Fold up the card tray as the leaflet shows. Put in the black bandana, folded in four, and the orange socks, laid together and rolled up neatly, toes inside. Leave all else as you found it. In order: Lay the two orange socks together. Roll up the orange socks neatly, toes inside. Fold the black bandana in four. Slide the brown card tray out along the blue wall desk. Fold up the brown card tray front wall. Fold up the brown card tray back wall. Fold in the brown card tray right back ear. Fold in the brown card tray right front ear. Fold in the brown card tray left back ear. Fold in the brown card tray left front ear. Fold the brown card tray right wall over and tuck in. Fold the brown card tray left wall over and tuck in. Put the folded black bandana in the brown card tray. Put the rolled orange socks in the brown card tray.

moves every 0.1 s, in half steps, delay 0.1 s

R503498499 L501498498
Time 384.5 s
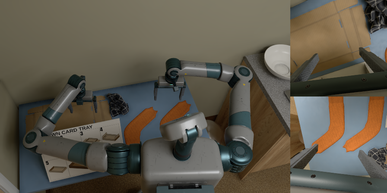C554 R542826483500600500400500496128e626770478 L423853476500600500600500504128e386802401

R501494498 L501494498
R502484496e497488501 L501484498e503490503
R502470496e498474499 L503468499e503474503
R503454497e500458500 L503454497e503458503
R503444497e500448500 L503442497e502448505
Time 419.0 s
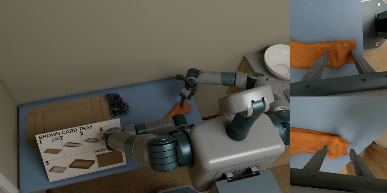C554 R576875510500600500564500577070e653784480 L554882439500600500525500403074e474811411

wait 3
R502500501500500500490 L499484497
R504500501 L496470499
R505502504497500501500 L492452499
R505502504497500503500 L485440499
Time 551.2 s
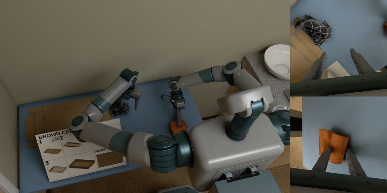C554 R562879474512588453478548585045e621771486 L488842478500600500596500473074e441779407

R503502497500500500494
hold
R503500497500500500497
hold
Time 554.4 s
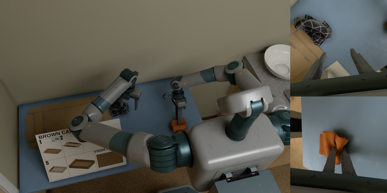C554 R564879475510588453481548586015e624770486 L488842478500600500596500473074e441779407

R546498519504522499500
R546498519504522499500
R549498518504520499500
R549498518506518500500
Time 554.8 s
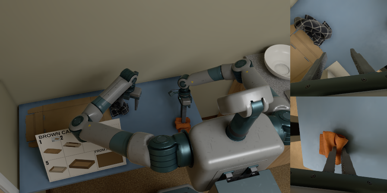C554 R571879478505589454491546588015e634769488 L488842478500600500596500473074e441779407

R549498516506516500500
R549496516506514500500
R549496516506516500500
R549496518509518499500
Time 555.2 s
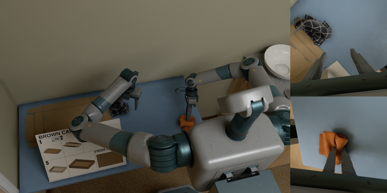C554 R579879482500590457500543590015e644766489 L488842478500600500596500473074e441779407

R543494516513518498500
R532488512522516497504
R519480506530510497500e519446513
R509470497537506495500e508436515
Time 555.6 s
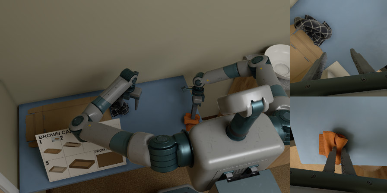C554 R586878485497593464510536593014e653762490 L488842478500600500596500473074e441779407

R503468490540502494500e503450511
R499470483540500494500e503476505
R497476482542500495500e507504498
R498482480542502493500e495520496
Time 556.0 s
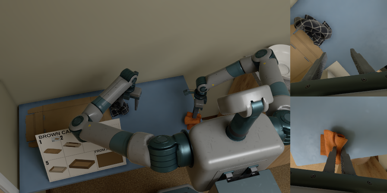C554 R587873484499599487512513598014e655753492 L488842478500600500596500473074e441779407

R497488476544502493500
R496490473544500493500
R495492469544500495500
R496492467544500495500
